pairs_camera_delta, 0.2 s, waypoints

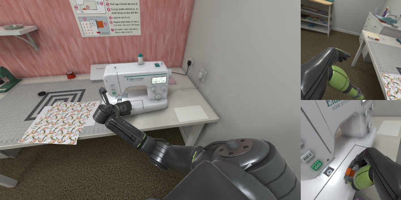R -168 34 700, -33 7 94, 91 -22 34, 9, tips 16 30 124, 16 63 125, 7 45 63, -11 43 56, -22 42 51. L -569 262 355, -33 -1 94, 91 -27 32, 96, tips 15 12 123, 21 -106 124, 4 -106 125, -13 -107 122, -28 -104 102. Base. Head -35 42. Camera 596, 0 -75 -66

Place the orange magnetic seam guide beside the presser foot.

R: position x=-1 y=+0 z=+0 grip=+1 thumb thumb_x=+0 thumb_y=-2 thumb_z=+0 index index_x=+0 index_y=+2 index_z=+0 middle middle_x=+0 middle_y=+0 middle_z=+0 ring ring_x=+0 ring_y=+0 ring_z=+0 little little_x=+0 little_y=+0 little_z=+0 | L: position x=+1 y=+0 z=+0 rotation rx=+0.0 ry=-0.1 rz=+0.1 | base forward=+0 left=+0 turn_left=+0.0
